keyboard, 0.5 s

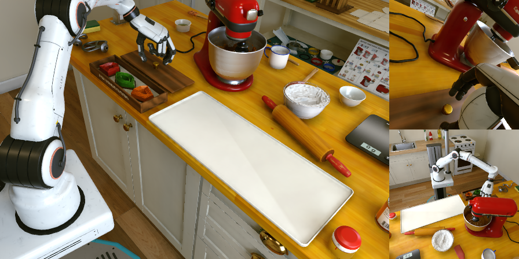R -121 680 1186, 0 100 -1, 100 0 -4, 63, tips 21 22 177, 33 106 178, 9 108 178, -14 57 94, -30 55 84. Base. Camera 1649, 4 67 74, 100 -6 0

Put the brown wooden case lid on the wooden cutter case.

> a1 f5 w1 x26 thumb 0 10 0 index 0 -6 0 middle 0 -8 1
